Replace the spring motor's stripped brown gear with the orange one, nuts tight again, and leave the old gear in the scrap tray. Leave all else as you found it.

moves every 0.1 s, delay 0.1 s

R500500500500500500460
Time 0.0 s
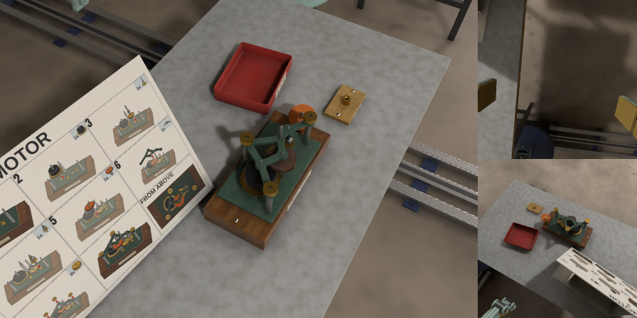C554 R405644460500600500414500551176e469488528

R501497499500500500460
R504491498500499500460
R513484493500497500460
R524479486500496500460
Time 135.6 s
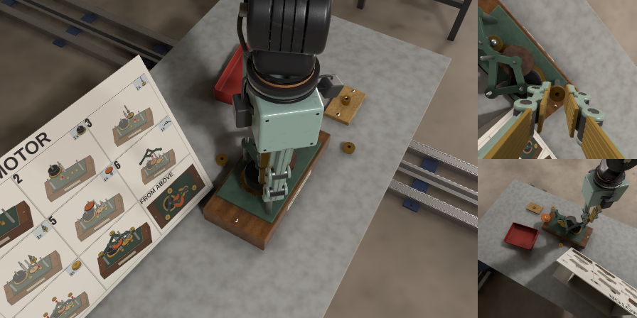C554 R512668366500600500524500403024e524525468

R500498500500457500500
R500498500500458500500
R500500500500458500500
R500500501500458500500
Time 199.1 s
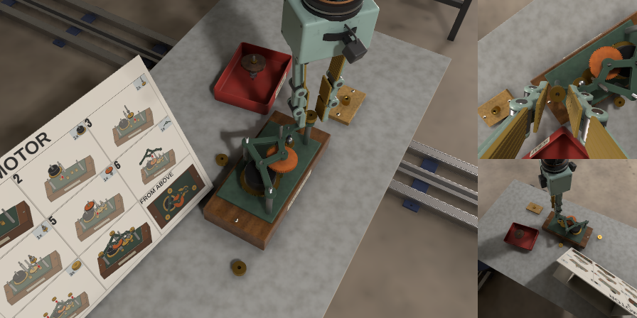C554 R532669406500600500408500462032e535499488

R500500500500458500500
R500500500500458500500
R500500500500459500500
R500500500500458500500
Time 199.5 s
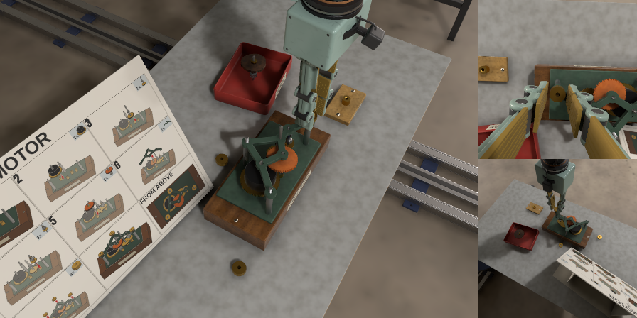C554 R532669406500600500446500416032e535499488

R500500500500458500500
R500500500500458500500
R500500500500459500500
R500500500500459500500
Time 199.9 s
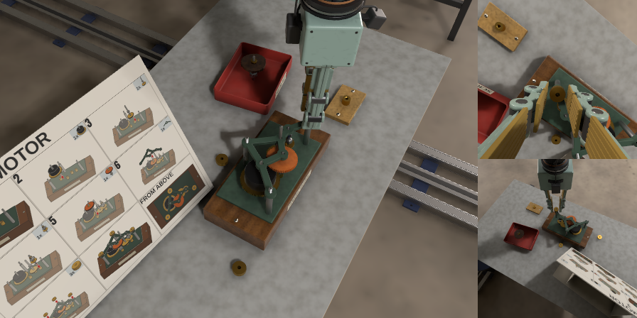C554 R532669406500600500505500400032e535500488

R500500500500458500500
R500500500500458500500
R500499500500458500500
R500500500500458500500
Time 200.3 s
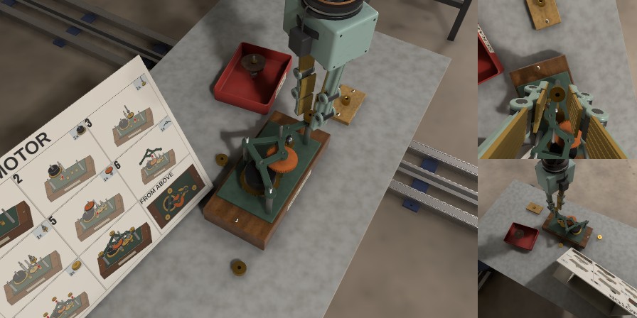C554 R532669406500600500561500421032e535500488

R500500500500458500500
R500500500500465500487
R500500500500480500500
R500500500500493500500
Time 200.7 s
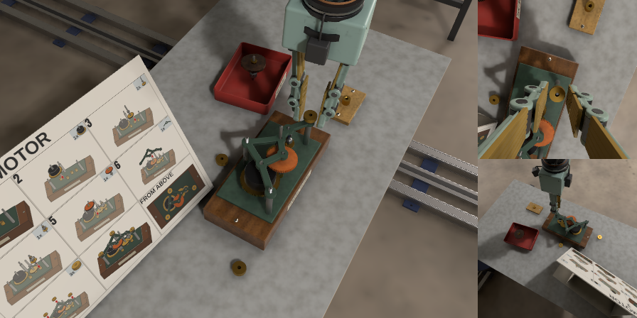C554 R532669406500600500595500468031e535500488

R500500500500499500500
hold
R500500500500500500492
hold
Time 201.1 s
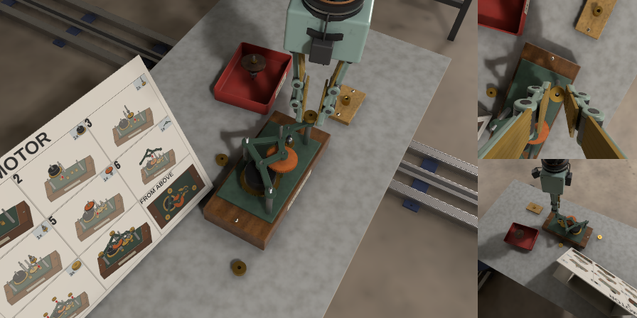C554 R532669406500600500597500474024e535499488

hold
R500500500500500500504
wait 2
R500500500500517500500
R500500500500534500500
R500500500500542500500
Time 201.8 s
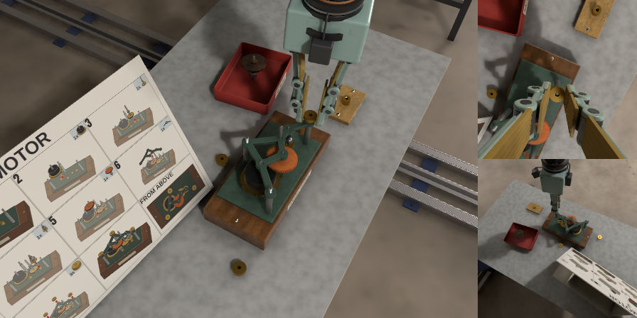C554 R532669406500600500594500466024e535499488

R500500500500543500500
R500500500500542500500
R500500500500542500500
R500500500500542500500
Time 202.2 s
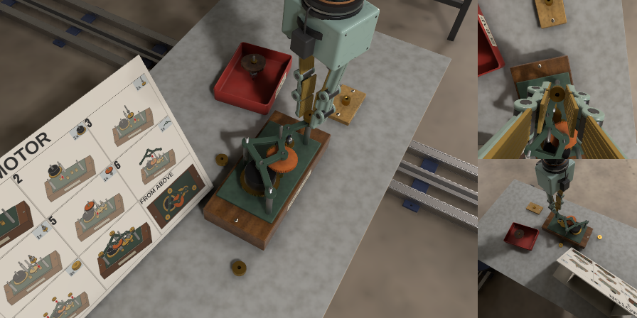C554 R532669406500600500557500418024e535500488

R500500500500542500500
R500500500500542500500
R500500500500542500500
R500500500500542500500
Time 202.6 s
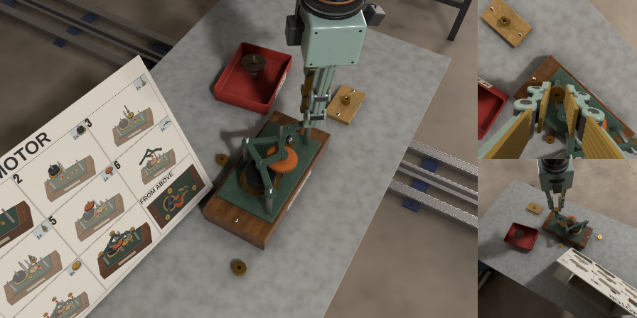C554 R532669406500600500499500400024e535500488

R500500500500543500500
R500500500500543500500
R500500500500542500500
R500500500500542500500
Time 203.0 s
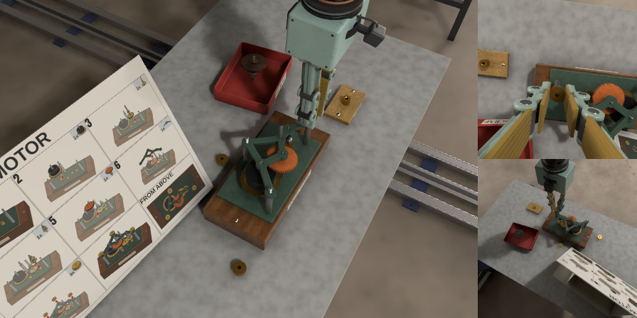C554 R532669406500600500441500419024e535500488

R500500500500542500500
R500500500500542500500
R500500501500542500500
R500500501500542500500
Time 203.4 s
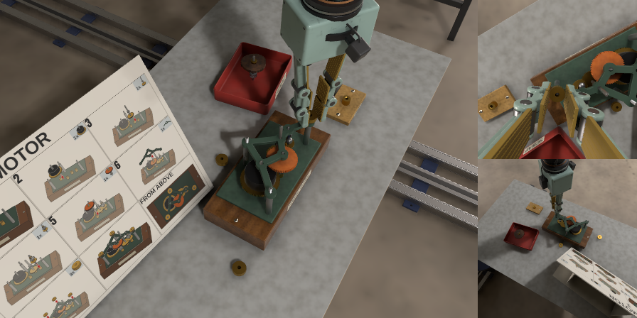C554 R532669406500600500405500468024e535499488

R500500501500542500500
R500500500501542500500
R500500500501542500500
R500500500500542500500
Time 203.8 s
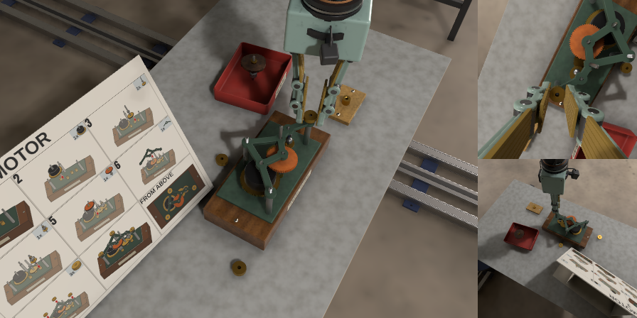C554 R532669406500600500404500529024e535499488

R500500501499542500500
R500500501500542500500
R500500500501543500500
R500500500501543499500
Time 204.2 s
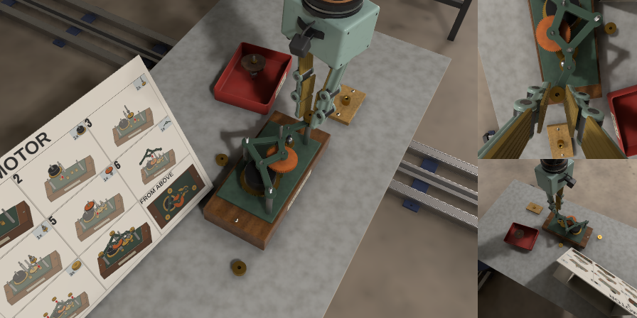C554 R532669406500600499438500579024e535499488

R501500500500542500500
R500500500500542500500
R501500500500535500510
R500500500500520499508
